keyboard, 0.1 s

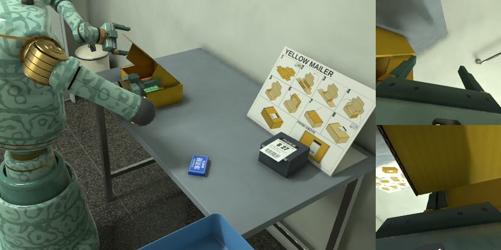R -97 750 1403, 89 -3 46, -46 -5 88, 2. L -240 706 1679, 79 35 50, -15 -69 71, 105. Base. Camera 864, 2 56 83, 100 -3 0

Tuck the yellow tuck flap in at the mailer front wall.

R> x2 L> d8 r8 w7 i3 e2 j6
